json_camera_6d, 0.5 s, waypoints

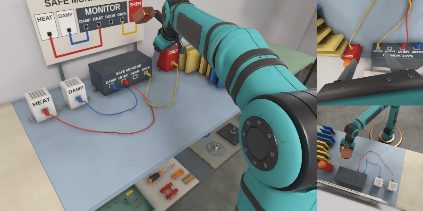R 21 -221 906, -17 34 93, -73 58 -35, 80. Camera 579, 4 -78 -62
{"arm": {"position": [0.021, -0.221, 0.906], "rotation": [0.659, 0.736, -0.151, -0.733, 0.585, -0.348], "gripper": 0.080}}

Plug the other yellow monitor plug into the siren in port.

{"arm": {"position": [-0.009, -0.205, 0.802], "rotation": [0.585, 0.754, -0.300, -0.767, 0.394, -0.505], "gripper": 0.108}}
